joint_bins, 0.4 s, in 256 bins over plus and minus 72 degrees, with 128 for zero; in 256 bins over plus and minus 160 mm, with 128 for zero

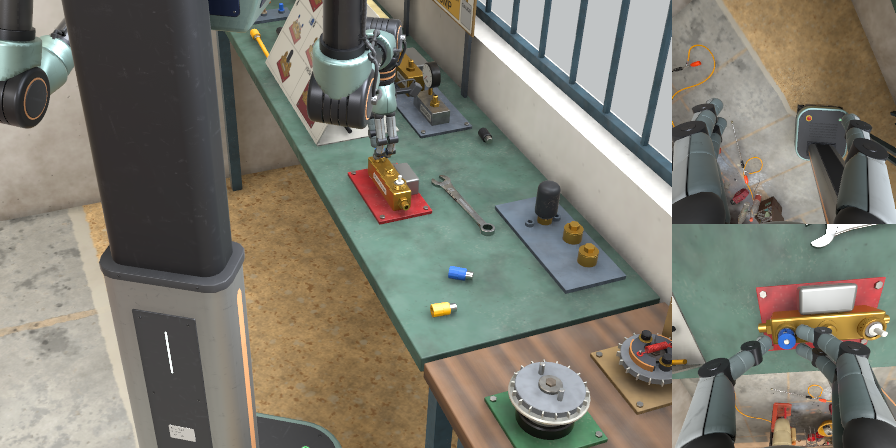R joints 0 -3 88 -3 -87 149, 413 -217 81, 0 0 -100, -86 -52 0, 26, tips 0 -22 146, 12 21 147, -12 21 147. L joints -25 5 129 0 -89 92, 332 270 195, 25 8 -97, -1 -100 -8, 126, tips 0 75 145, 12 -74 147, -12 -74 147. Torso joints 931. Base. Camera -1138 -524 1043, 78 20 -59, 24 -97 -1

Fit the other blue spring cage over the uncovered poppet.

127 128 144 128 113 119 61 128 127 128 128 129 128 128 129 128 128 128 128 128 128 128 255 128 128 128 128 128 128 128 128 128 128 128 128 128
